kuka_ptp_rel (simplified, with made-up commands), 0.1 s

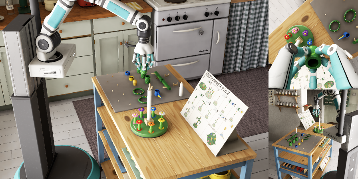R joints 11 25 91 0 64 -35, 616 -103 1124, 0 0 -100, 91 41 0, 30, tips 0 -23 146, 20 -7 146, 13 18 146, -14 19 146, -21 -7 145. Torso joints 752. Base. Camera 740 -1981 2073, -8 86 -50, 100 9 -1

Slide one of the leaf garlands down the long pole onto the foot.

PTP_REL {A1 2.00, A2 1.86, A3 -3.18, A4 -0.01, A5 1.32, A6 -1.99}
GRIP(14.9)
